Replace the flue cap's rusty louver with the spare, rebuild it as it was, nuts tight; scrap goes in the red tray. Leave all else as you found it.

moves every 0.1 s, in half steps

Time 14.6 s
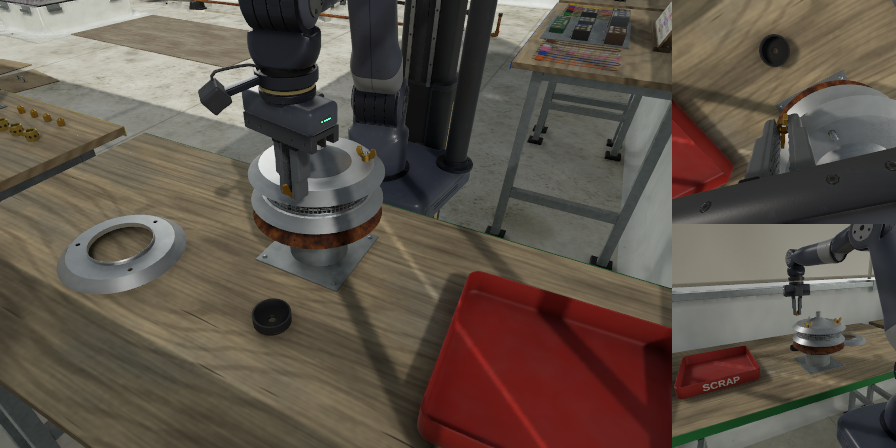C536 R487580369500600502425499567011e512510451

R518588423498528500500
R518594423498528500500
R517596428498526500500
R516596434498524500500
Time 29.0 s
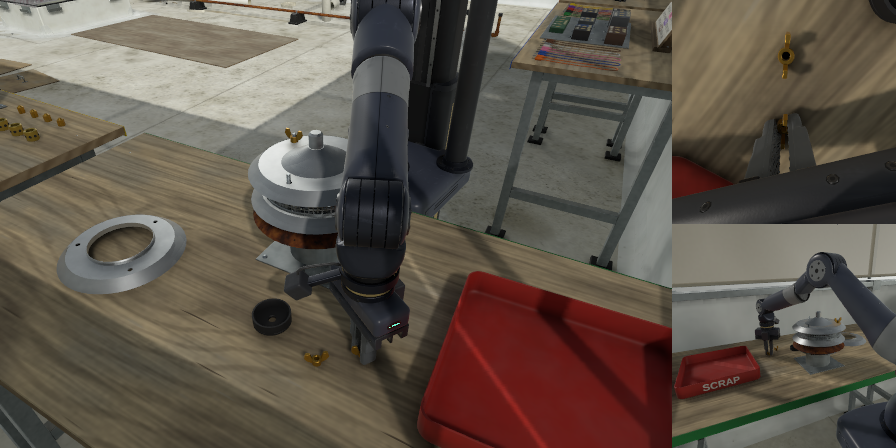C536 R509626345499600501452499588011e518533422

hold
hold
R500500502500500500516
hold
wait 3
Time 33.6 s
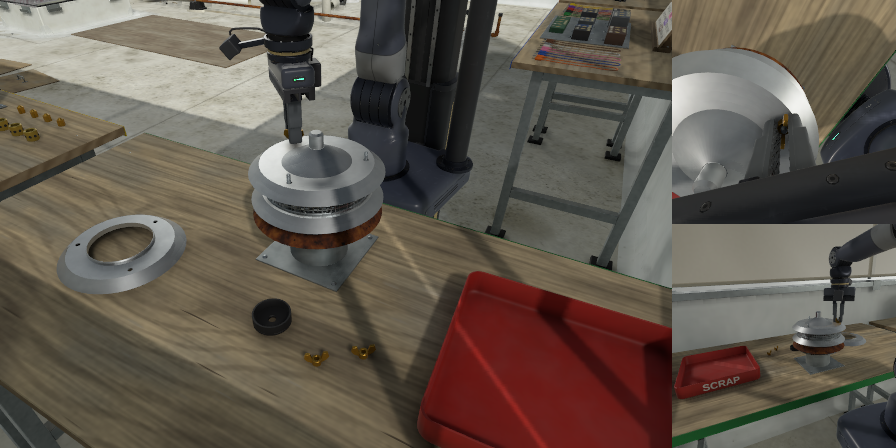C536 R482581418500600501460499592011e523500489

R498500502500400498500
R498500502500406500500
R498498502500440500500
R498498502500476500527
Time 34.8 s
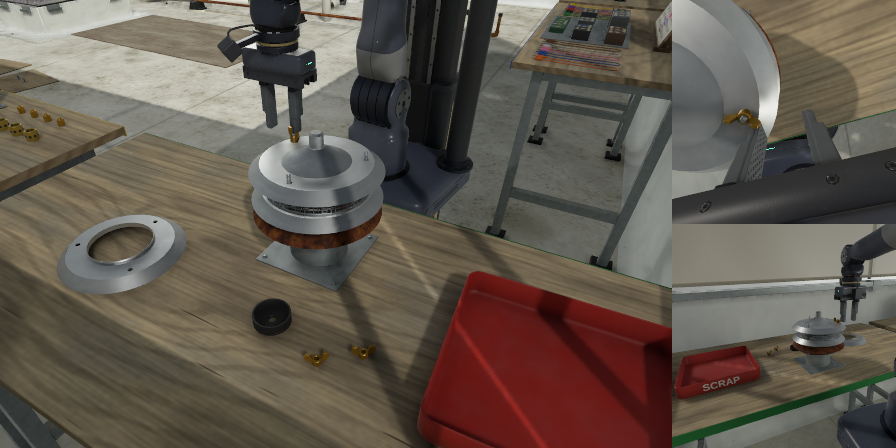C536 R476580426501600500413501550038e525499492

R470500461
R489500451
R515498459
R534498473
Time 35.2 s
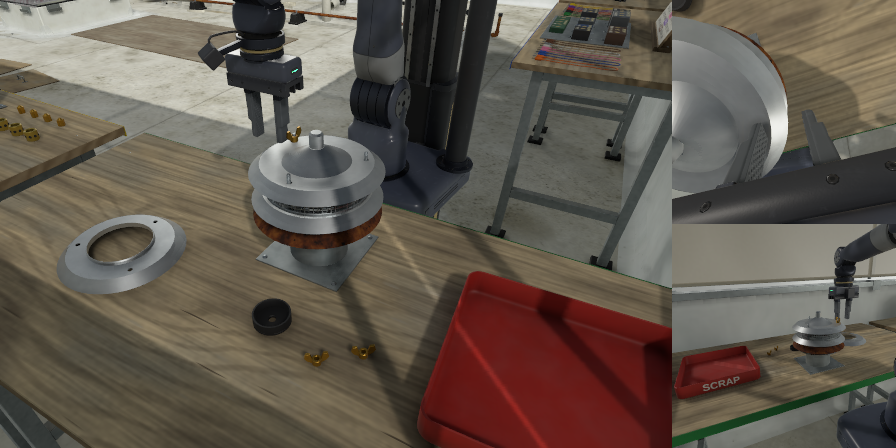C536 R474580418501600501413500550038e520500485

R542498498
R543500520
R530500541
R512500551
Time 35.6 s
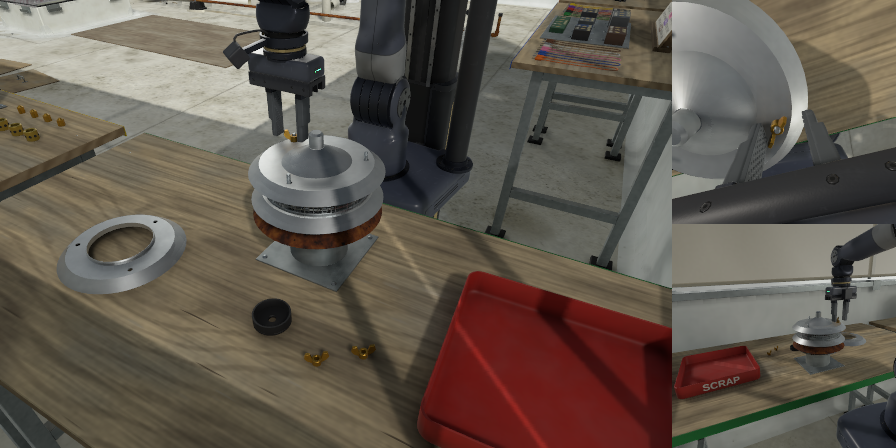C536 R482580421500600501413500550038e524499491

R486498543
R466498527
R456500504
R456500482
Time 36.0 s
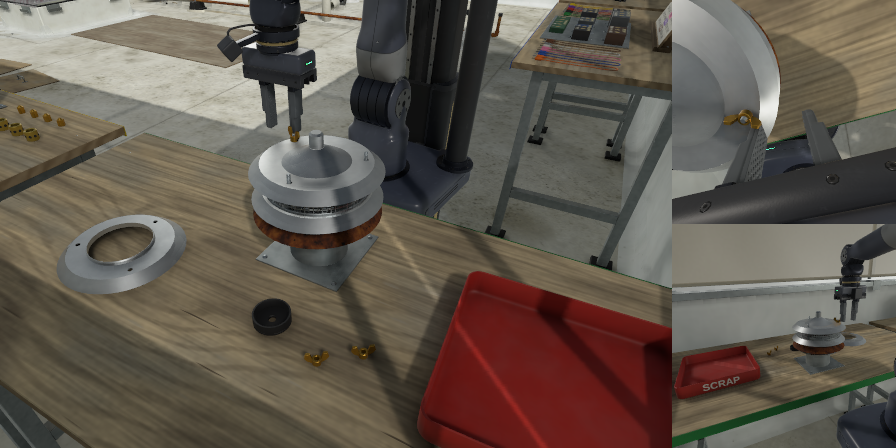C536 R476580426501600500413501550038e525499492

R470500461
R489500451
R515500459
R534498475
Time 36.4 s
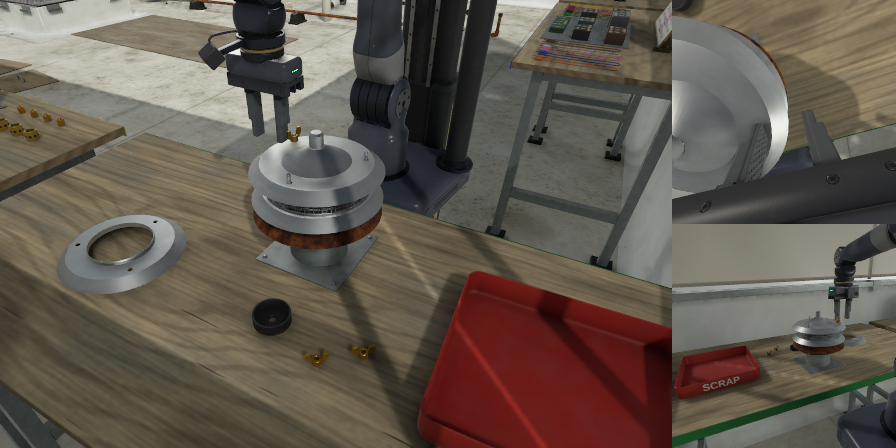C536 R474580418501600501413500550038e520500485

R542498498
R543500520
R530500539
R514500550
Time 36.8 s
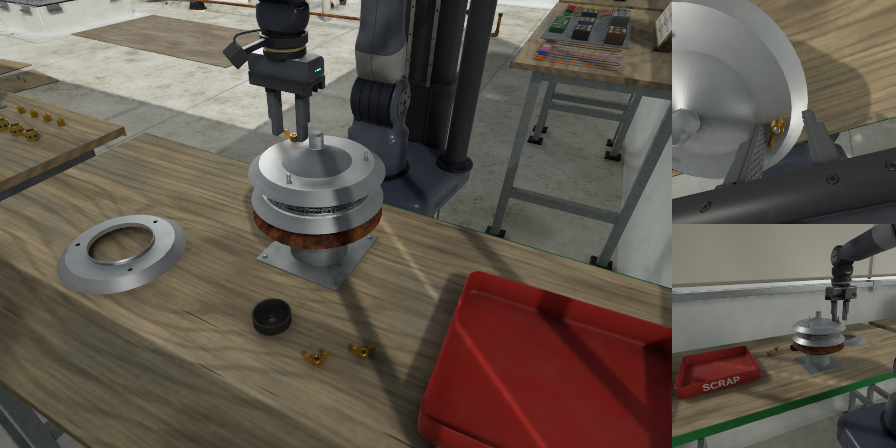C536 R481580420500600501413500550038e524499490

R486498545
R467500529
R456500504
R456500480
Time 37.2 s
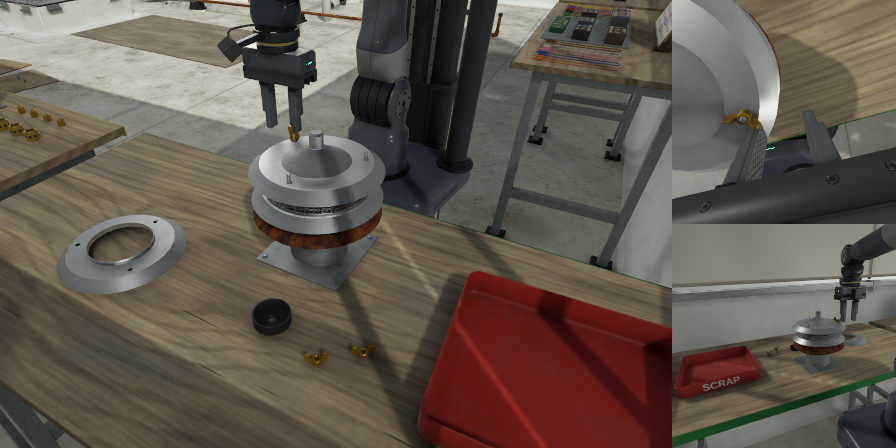C536 R476580426501600500413501550038e525499492

R470500461
R489500453
R515498459
R534498473
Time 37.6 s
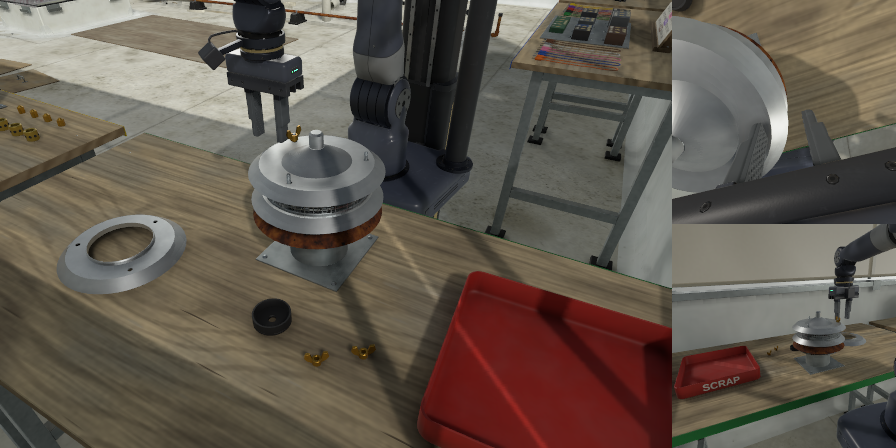C536 R474580418501600501413500550038e520500485

R542498498
R543500520
R530500539
R512500551
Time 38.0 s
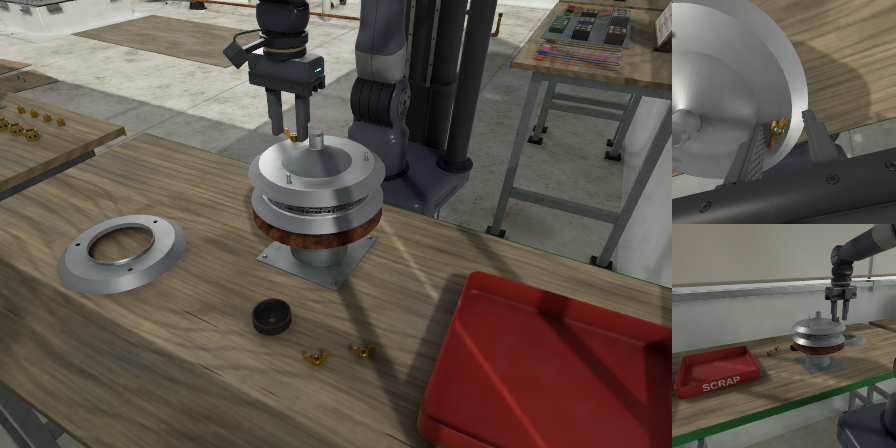C536 R481580420500600501413500550038e524499490

R486498545
R467498529
R456500504
R456500482
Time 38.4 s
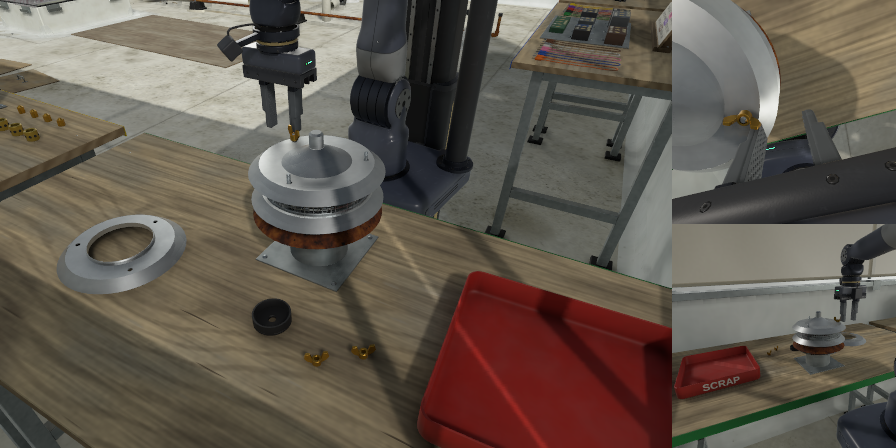C536 R476580426501600500413501550038e525499492

R470500461
R489500451
R515500459
R534498475
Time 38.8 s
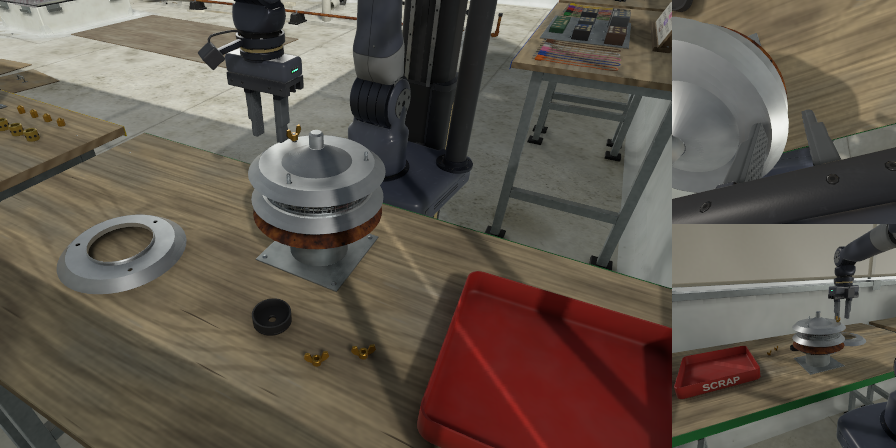C536 R474580418501600501413500550038e520500485

R541498502
R539500525
R526500530
R508500519500500500484
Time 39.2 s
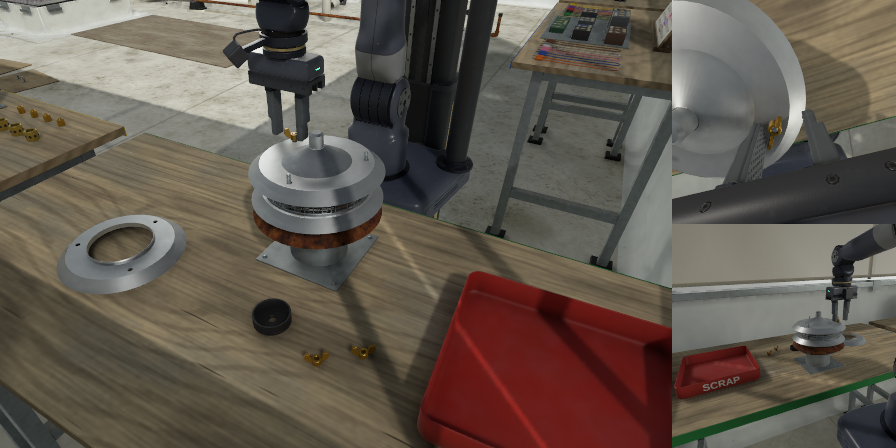C536 R481580420500600501413500550038e524499490

R504500499
R509500484
R508500486
R503500495
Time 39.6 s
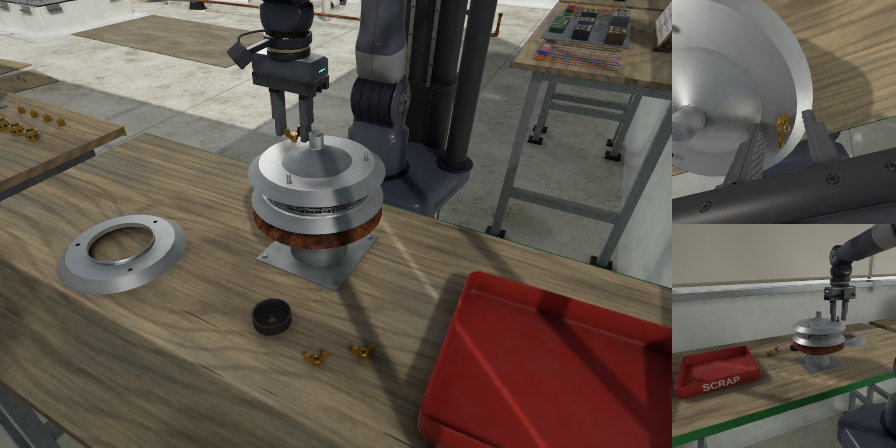C536 R482580419500600501413500550038e523499489

hold
R500500500500500500463
R498500500
hold
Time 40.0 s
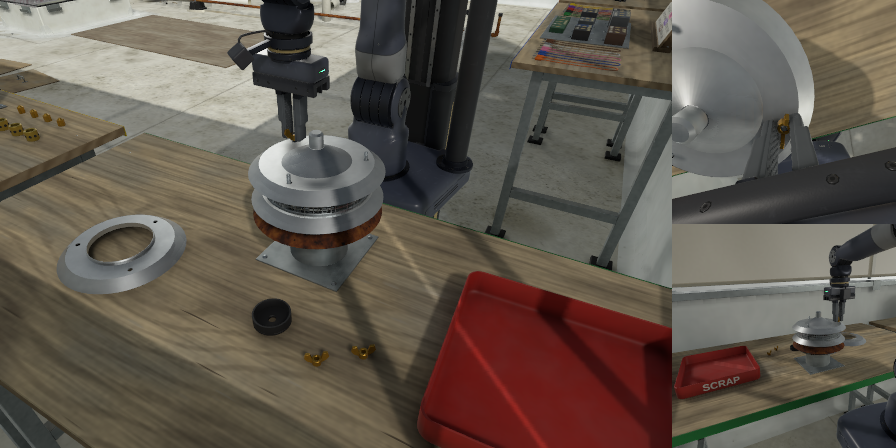C536 R483580418500600501413500550012e523500489

hold
hold
hold
R500496502
R500490502
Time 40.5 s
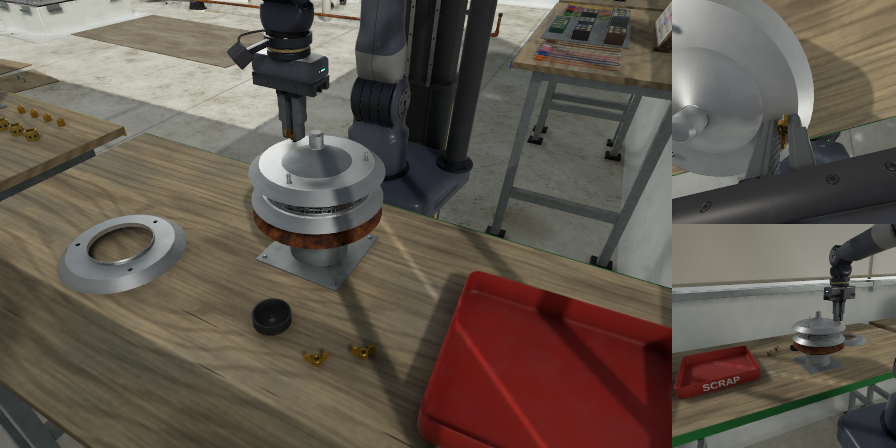C536 R483580418500600501413500550011e523499489

R498488502
hold
hold
hold
R500482502
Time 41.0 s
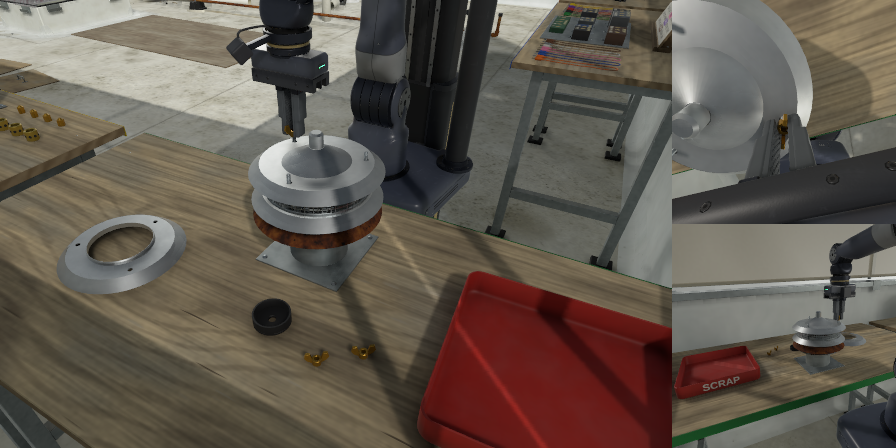C536 R482579418500600501413500550011e523499490

R502460500
R510436486500504500500
R522426465500508500500
R542446433500514498500
